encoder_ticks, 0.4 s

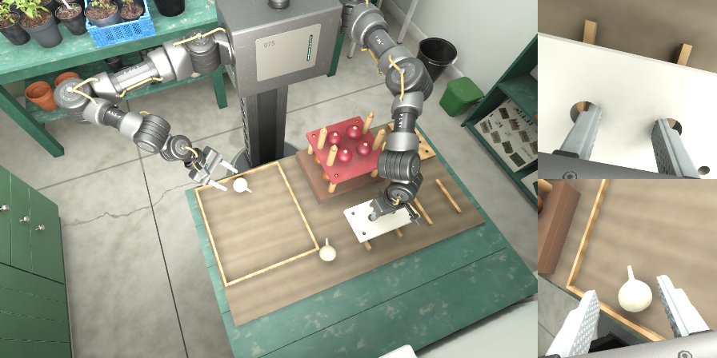R joints 83 85 -91 137 -45 2 -68, 385 -305 135, 29 58 -76, 54 -76 -38, 58. L joints 100 -2 -128 47 -67 33 -37, 669 120 100, 0 0 -100, 0 -100 0, 46. Torso joints 779. Base. Camera 910 -359 1068, -45 17 -88, 36 93 0
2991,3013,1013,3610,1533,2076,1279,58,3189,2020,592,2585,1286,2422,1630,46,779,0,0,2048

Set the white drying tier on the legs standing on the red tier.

2989,3014,1012,3610,1536,2074,1277,58,3317,2101,688,2813,1220,2392,1727,35,781,0,0,2048
